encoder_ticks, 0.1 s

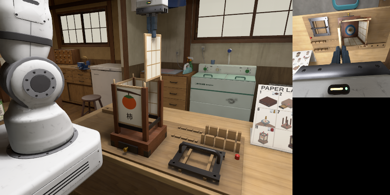R joints 14 4 102 0 74 -14, 476 -103 507, 0 0 -100, -1 100 0, 5. Torso joints 588. Base. Camera -166 -444 482, 83 48 -30, 50 -87 -2
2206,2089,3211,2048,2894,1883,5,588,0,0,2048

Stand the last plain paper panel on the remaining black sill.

2204,2092,3218,2048,2883,1885,0,588,0,0,2048
